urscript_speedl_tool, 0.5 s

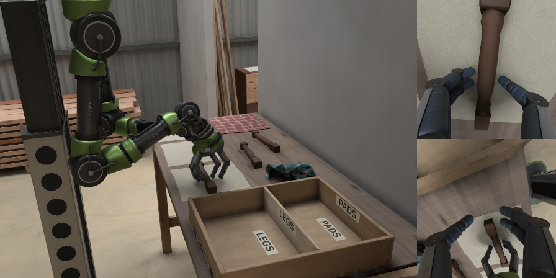R -14 572 1185, 0 100 0, -100 0 0, 46, tips 0 -32 146, 12 31 146, -12 31 146. L -42 664 1370, 0 100 0, 97 0 24, 42, tips 0 30 145, 12 -29 147, -12 -29 147. Base. Camera 685, -2 35 94, 100 4 0

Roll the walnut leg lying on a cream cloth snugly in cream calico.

speedl(in_tool([-0.011, 0.013, 0.006, 0.00, 0.00, -0.03]), a=5) # right
rq_move(181) # right
set_thumb([0.000, 0.006, 0.001]) # right
set_index([0.000, -0.006, 0.000]) # right
set_middle([0.000, -0.006, 0.000]) # right
speedl(in_tool([0.001, 0.000, -0.026, 0.00, 0.00, 0.00]), a=5) # left
rq_move(180) # left
set_thumb([0.000, -0.004, 0.000]) # left
set_index([0.000, 0.005, 0.000]) # left
set_middle([0.000, 0.005, 0.000]) # left
set_base([0.000, 0.000, 0.000])
